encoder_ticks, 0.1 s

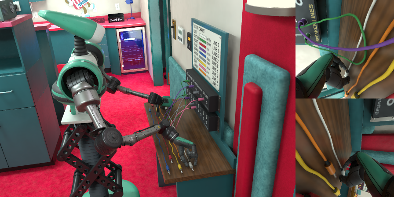R joints 24 44 -49 97 -12 -79 35, 488 -351 812, 0 -72 -70, 100 0 0, 12, tips 14 28 124, 15 68 126, 6 44 74, -10 40 66, -21 39 59. L joints 23 29 -48 95 -22 -86 31, 487 262 812, 0 72 -70, -100 0 0, 12, tips 14 -29 124, 15 -68 126, 6 -44 74, -10 -40 66, -22 -39 59. Torso joints 318. Base. Camera 216 -1347 1638, 8 91 -41, 99 -13 -8
2320,2550,1490,3155,1906,1153,2443,12,14,28,124,15,68,126,6,44,74,-10,40,66,-21,39,59,2311,2383,1501,3129,1796,1066,2402,12,14,-29,124,15,-68,126,6,-44,74,-10,-40,66,-22,-39,59,318,0,0,2048

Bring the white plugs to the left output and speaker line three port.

2318,2551,1490,3153,1908,1155,2443,12,15,28,124,15,66,126,6,44,74,-10,40,66,-21,39,59,2308,2383,1500,3128,1795,1067,2405,12,15,-28,124,15,-66,125,6,-43,75,-10,-40,66,-21,-39,59,317,0,0,2048
